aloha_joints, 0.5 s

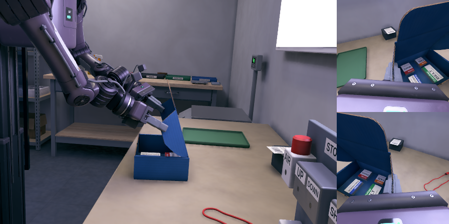R joints 57 70 -122 124 39 -31 49, 442 -180 172, 81 30 -50, 42 -90 15, 2. L joints -7 48 -50 123 25 -33 18, 445 99 174, 82 -30 -49, -42 -89 -15, 2. Torso joints 896. Base. Camera 415 -1121 408, 4 98 -20, 100 -3 6
[-0.115, 0.831, -0.873, 2.149, 0.429, -0.583, 0.322, 0.02, 0.996, 1.215, -2.122, 2.156, 0.685, -0.534, 0.853, 0.02, 0.896, 0.000, 0.000, 0.000]

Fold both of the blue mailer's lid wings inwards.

[-0.160, 0.477, -1.003, 2.039, 0.953, -0.574, 0.050, 0.00, 0.800, 0.900, -2.089, 2.088, 1.257, -0.851, 0.693, 0.00, 0.896, 0.000, 0.000, 0.000]
